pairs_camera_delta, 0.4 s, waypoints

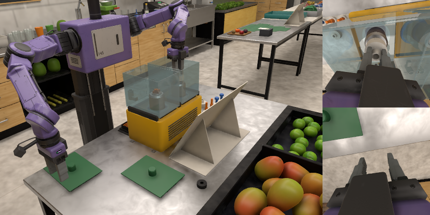R -344 219 873, 5 89 45, 77 25 -58, 54. L 83 -174 1287, 4 89 45, -84 28 -47, 22. Base. Camera 718, -4 -89 -45

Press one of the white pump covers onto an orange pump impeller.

R: position x=+0 y=+0 z=+0 | L: position x=+1 y=+11 z=+5 rotation rx=-0.1 ry=+0.0 rz=+0.0 grip=-22 | base forward=+0 left=+0 turn_left=+0.0
